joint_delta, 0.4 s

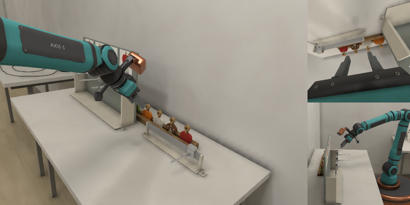R joints -4 -16 122 -24 38 37, 618 -19 948, 62 -21 -75, 32 95 1, 52. Camera -36 -448 1271, 81 45 -38, 50 -86 7

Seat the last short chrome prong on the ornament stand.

R644506533620420299500
